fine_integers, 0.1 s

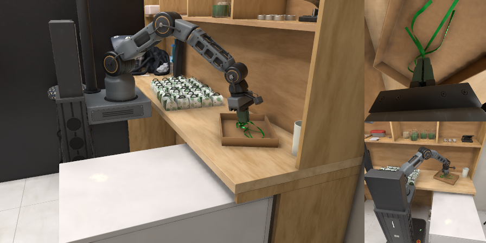R 473 -425 914, 21 -7 -97, -92 -36 -18, 1. Camera -157 -1392 1326, 33 88 -35, 93 -35 0
47297,-42484,91433,-25172,17347,-3299,141

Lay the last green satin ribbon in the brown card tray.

48219,-40828,89721,-25180,17342,-3262,3041
